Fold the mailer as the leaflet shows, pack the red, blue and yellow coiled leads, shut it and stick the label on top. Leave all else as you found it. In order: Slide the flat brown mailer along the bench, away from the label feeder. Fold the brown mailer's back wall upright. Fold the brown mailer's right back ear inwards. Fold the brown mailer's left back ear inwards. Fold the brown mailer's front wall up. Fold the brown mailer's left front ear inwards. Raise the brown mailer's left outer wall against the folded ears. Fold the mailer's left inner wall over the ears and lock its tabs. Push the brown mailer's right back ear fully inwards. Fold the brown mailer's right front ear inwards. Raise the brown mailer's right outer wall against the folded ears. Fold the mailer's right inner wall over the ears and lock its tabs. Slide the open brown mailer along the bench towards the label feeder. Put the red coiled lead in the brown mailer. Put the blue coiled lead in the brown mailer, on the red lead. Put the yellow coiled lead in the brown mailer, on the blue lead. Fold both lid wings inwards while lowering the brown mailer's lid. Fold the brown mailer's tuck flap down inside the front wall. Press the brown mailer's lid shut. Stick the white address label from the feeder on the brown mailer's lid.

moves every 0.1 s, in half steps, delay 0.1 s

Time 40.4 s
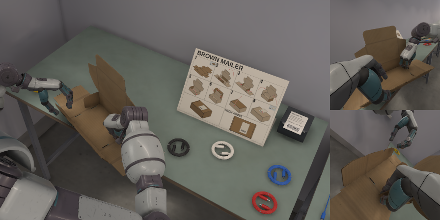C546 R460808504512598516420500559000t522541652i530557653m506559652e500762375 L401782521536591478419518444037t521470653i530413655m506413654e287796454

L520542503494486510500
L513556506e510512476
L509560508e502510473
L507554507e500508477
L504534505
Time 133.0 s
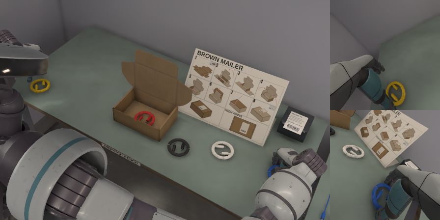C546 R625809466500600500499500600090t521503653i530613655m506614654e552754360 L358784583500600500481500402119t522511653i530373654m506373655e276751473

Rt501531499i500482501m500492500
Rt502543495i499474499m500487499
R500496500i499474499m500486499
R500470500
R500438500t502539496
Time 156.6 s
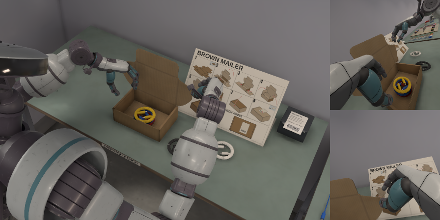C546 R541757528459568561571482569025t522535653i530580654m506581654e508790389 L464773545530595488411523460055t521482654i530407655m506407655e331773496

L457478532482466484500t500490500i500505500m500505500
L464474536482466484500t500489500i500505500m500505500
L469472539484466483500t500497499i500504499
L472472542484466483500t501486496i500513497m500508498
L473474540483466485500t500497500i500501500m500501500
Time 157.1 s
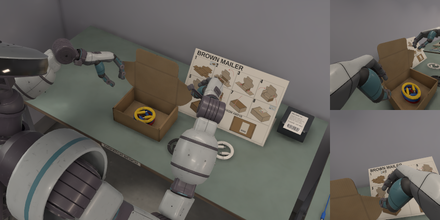C546 R541757528459568561571482568025t522535653i530580654m506581654e508790389 L454766553547587485431526433030t521468654i530419654m506418655e324777488

L473472540482466484500t500495499i500501500m500501499
L473472540483466482500t501486497i500507498m500504499
L471472539484464483500t500502501i500498501m500499501e521526473
L471472539483464485500i500495502e526526476
L474470538483466485500
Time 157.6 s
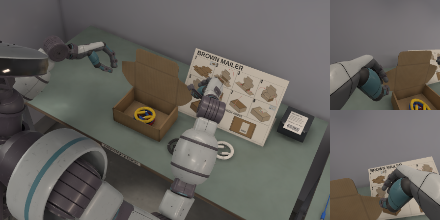C546 R541757528459568560571482569025t522535653i530580654m506581654e508790389 L448759563563577489458522412011t522456651i530427653m506423653e326782482

R500500500 L482478541483468485500i500497500
L517498553490478489500t500501500
L552518560
L553520544
L528510520
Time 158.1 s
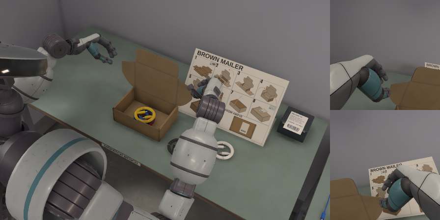C546 R540757528459568561571482568025t522535653i530580654m506581654e508790389 L449756575573569496480515403025t521465653i530419654m506420655e337786482

hold
hold
hold
hold
hold
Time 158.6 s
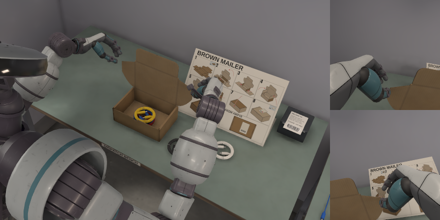C546 R540757528459568561571482568025t522535653i530580654m506581654e508790389 L452757577572569496480516403025t521465653i530419654m506420655e340785484

R502504501 L502502501
R502502501
hold
L502500501
hold
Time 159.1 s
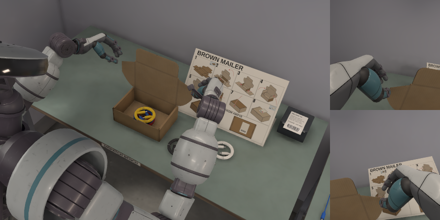C546 R541757528459568561571482568025t522535653i530580654m506581654e508790389 L452757578572569496480516403025t521465653i530419654m506420655e340785484

hold
R485524517497498501500 L519522493499500502500
R471546532493496503500 L536544484
R461556537 L544554478497502501500
R467542527 L535542482
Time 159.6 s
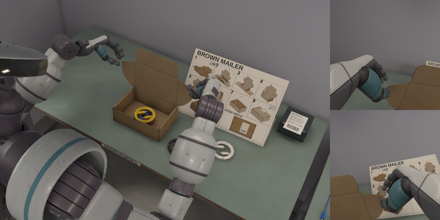C546 R539760530458569559570483569025t522535653i530581654m506581654e506791391 L454759577572569496479515403025t521465653i530419654m506420655e342787482

R475526513 L520524487
hold
hold
L500500500
hold
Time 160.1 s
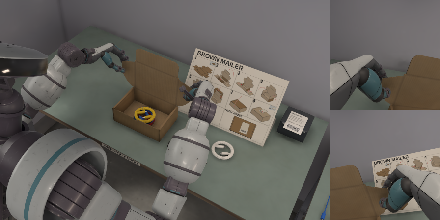C546 R533768534457569558570485570025t522535653i530581654m506581654e503792391 L460767574572569495479514403025t521465653i530419654m506420655e345789479

hold
hold
R498498499 L497498501
R498498499
hold
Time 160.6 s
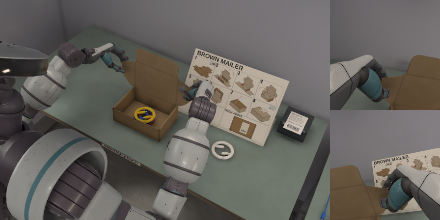C546 R533768534457569558570485570025t522535653i530581654m506581654e503792391 L460767574572569495479514403025t521465653i530419654m506420655e345789479

hold
Rt500502500i500499500m500499500 Lt500498500i500501500m500503500
Rt500505500i500496500m500495500 Lt500495500i500504500m500506500
Lt500495500i500504500
Rt500504500i500496500m500495500 Lt500495500i500504500m500506499
Rt500504500i500496500m500495500 Lt500496500i500504500m500506499
Rt500504500i500496500m500495500 Lt500496500i500504500m500505500
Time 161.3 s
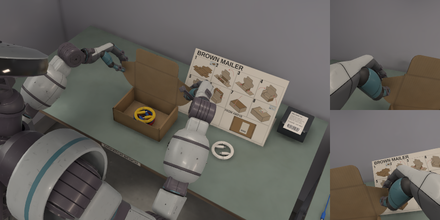C546 R533768534457569558570485570015t522540653i530577654m506576654e503792391 L460767574572569495479514403015t522460653i530423654m506426655e344789479

Rt500504500i500495500m500495500 Lt500496500i500505500m500505500
Rt500504500i500495500m500495500 Lt500496500i500505500m500505500
Rt499499500i500495500m500495500 Lt500495500i500505500m500505500
Ri500495500m500495500 Lt499500500i500505500m500499500
Ri500495500m500500499 Li500505500m500499499
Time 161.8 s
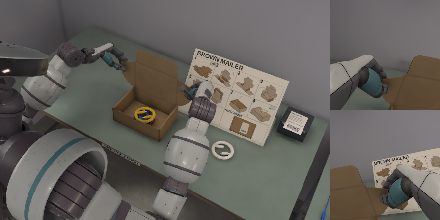C546 R533768534457569558570485570004t522544653i530569655m506568655e503792391 L460767574572569495479514403003t522455654i530431655m506432655e344789479

Rt501515496i499493497m500497498 Lt501485495i500507497m500506497
Rt503529489i499486493m500493496 Lt503471489i499515493m501512495
Rt505537483i499480489m501488494 Lt505462482i499521488m501515493
R499498497499502502500t505534484i499479489m501487493 L499498497500498500500
R492498490497514505500i499478489 L496498488494486501500t505464483
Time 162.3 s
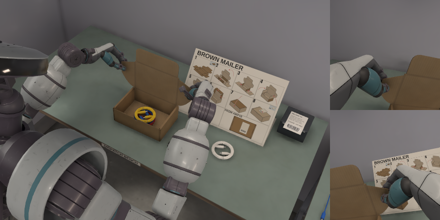C546 R533768534457569558569485570000t521548652i529565654m506567654e503792391 L460767574572569494479514403000t522452653i529435654m506433654e344789479

R482498480492528509500t504533485e468516494 L492498474488472500500
R476500474490536513500i498479489e473516486 L490498466485464502500
R475498473490538513500e484510483 L493498463485464502500
R473500476492536514500e484508488 L497498463484464499500
R470502479493536515500e485506493 L501502463483464497500
